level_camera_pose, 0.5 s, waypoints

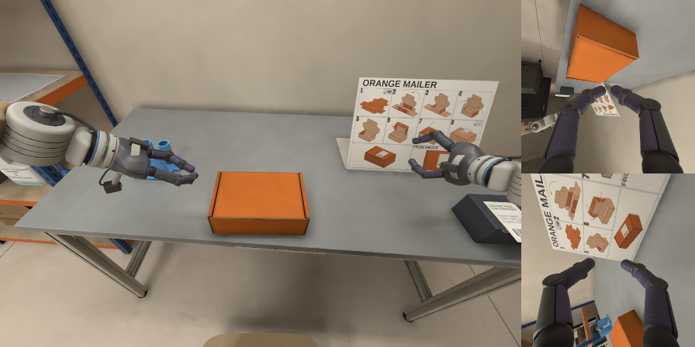R 412 352 429, -16 43 89, 8 90 -42, 39, tips 0 -29 146, 0 27 147. L -156 326 328, 64 67 37, -50 0 87, 6, tips 0 12 146, 0 -11 146. Base. Head 0 45. Camera 1299, 0 71 70, 100 0 0
R603588357484543589508590458039t500500500i500500500 L461581332564567537450500587006t500500500i500500500 B500500500 E500500

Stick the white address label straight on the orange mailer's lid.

R604588356484543589508590458039i500501500 L462581331564567537450499587006 B407457414
